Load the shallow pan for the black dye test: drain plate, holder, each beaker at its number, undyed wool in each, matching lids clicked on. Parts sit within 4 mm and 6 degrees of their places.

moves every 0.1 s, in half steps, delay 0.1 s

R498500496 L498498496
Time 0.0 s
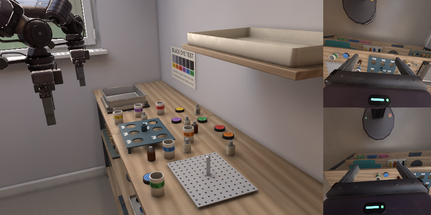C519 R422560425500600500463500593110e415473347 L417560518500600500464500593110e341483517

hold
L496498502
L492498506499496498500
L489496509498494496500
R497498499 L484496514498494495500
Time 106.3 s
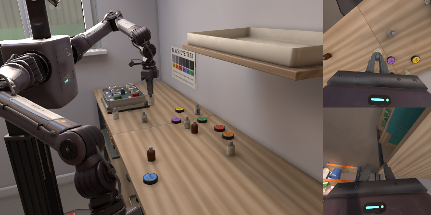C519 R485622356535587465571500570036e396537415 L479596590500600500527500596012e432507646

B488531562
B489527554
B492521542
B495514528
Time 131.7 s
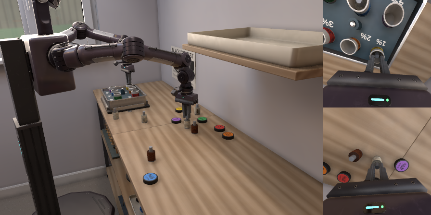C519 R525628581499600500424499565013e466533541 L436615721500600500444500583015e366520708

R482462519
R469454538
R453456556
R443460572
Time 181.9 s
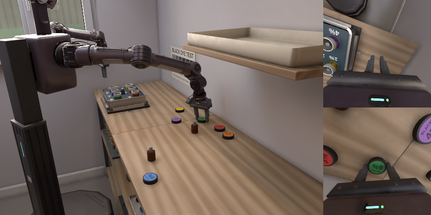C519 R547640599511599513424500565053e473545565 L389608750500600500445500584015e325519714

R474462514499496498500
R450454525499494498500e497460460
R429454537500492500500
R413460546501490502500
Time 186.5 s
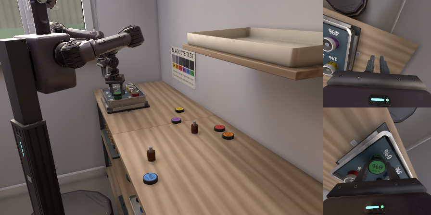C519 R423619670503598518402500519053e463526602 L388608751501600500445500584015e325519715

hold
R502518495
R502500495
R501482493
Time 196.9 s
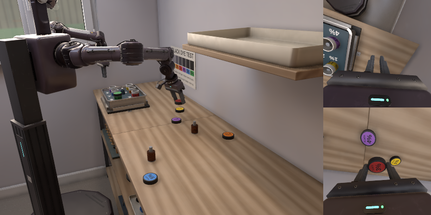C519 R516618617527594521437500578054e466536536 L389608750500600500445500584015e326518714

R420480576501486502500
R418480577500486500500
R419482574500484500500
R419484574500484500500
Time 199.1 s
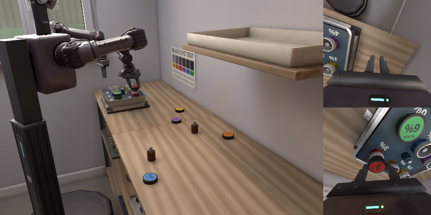C519 R451612680515594531410500543054e467528592 L388608751500600500445500584015e325518714

R500500496
R502500495
hold
hold
R498504496
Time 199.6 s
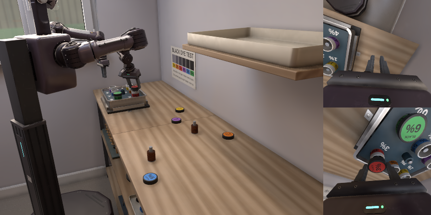C519 R451612680515594531410500543054e467528592 L388608751500600500445500584015e325518714

R498510496
R498520496
R498530496
R499528498
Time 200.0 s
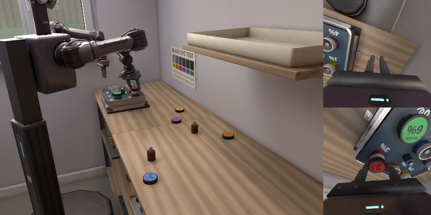C519 R451615680515594531410500543054e468530592 L388608751500600500445500584015e325518714

R499522498
R500518496
R500524496
hold
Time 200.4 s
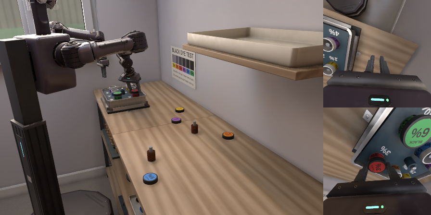C519 R451618680515594532410500543054e468532593 L388608750501600500445500584015e325518714

R500520496
R500502496e498496505
R500484496e497486503
R499478498
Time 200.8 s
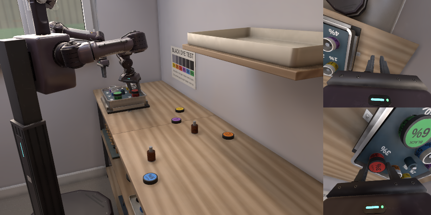C519 R451618680515594531410500543054e468531593 L388609751500600500445500584015e326518714

R497482497
hold
hold
hold
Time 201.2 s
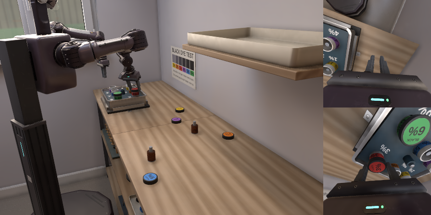C519 R451616680515594531410500543054e467530593 L388609751500600500445500584015e325518714

hold
R502506499
R502512499
R501510497
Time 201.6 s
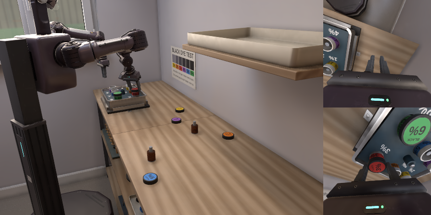C519 R451616680515594531410500543054e467530593 L388608751500600500445500584015e325518714

R501508497
hold
hold
R499500498500500500521
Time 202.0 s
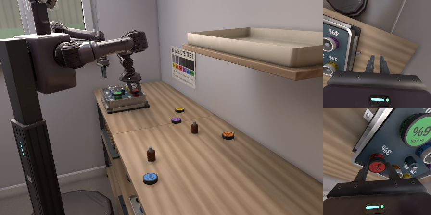C519 R452618680515594531410500543054e468531593 L388608751500600500445500584015e325518714

hold
hold
hold
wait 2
R498494496
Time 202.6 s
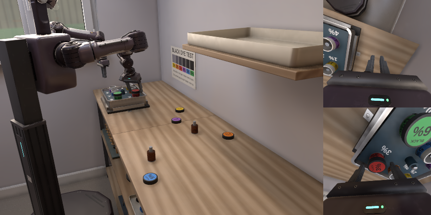C519 R452619680515594531410500543075e467531593 L388609751500600500445500584015e325518714

R498478496
R504462494500502500500
R523458483502508499500
R545462469502512499500
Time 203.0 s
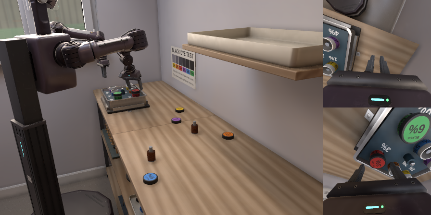C519 R452613680515594531411500545075e468529592 L388608751500600500445500584015e325518714

R567472454502518499500e513490450
R584484442502522499500e513490437
R592492436502522499500
R589496435501520497500
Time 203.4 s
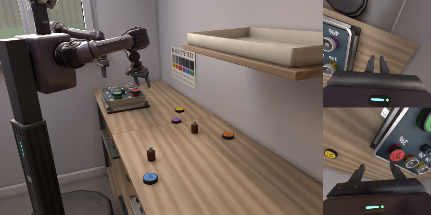C519 R469608669520593530418500557075e470526580 L388609751500600500445500584015e325518714

R589498435503522497500
R589500435503522497500
R587502434501522497500e500506452
R586504432501522497500e497506451
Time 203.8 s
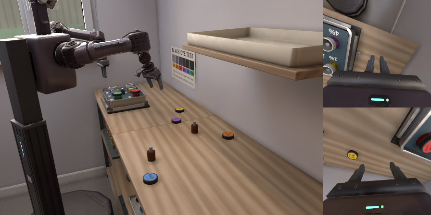C519 R489608655527592527428500570075e472529565 L389608750500600500445500584015e325518714

R584506429503522497500e496508453
R581508428501522497500
R579506427501522497500
R575508424503522497500
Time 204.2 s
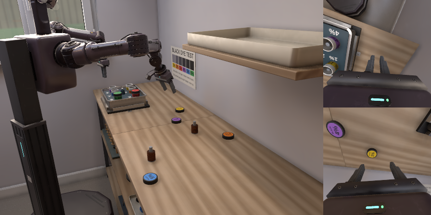C519 R506609641532592524440500580075e471531553 L389608750500600500445500584015e325518714

R574508422503522497500
R574508420501524497500
R570510418501524497500e491502476
R567512417500522496500
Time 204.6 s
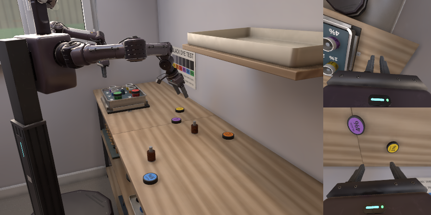C519 R525612622538591518457500590075e469534543 L389608750500600500445500584015e325518714

R567508415500522496500
R561510413501522497500
R559512412501522497500
R558514410500522496500
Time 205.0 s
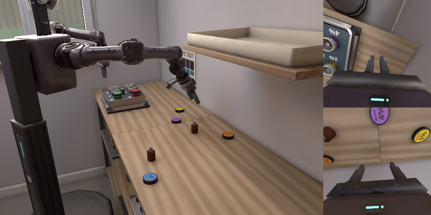C519 R539615605542590513471500596075e466536537 L389608750500600500445500584015e325518714

R555514409500522496500
R553514408500522496500e496500495
R549516405500522496500
R547514406500522496500
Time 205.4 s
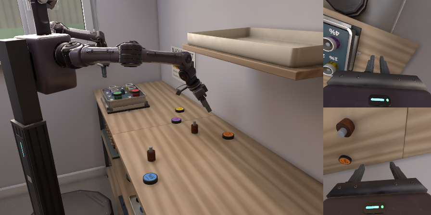C519 R552619584546589506488500599075e465537533 L389608750500600500445500584015e326518714

R546518404499522498500
R545520405499522498500
R544522408500522496500
R541526411500522496500
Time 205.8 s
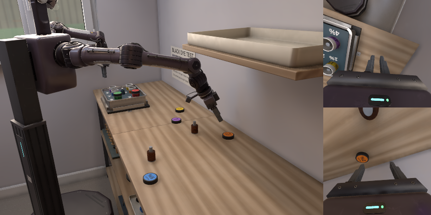C519 R565624561548588497507500600075e465539534 L389608750500600500445500584015e326518714

R531528429498518496500
R521526451498512496500
R509514476499506498500
R499502494
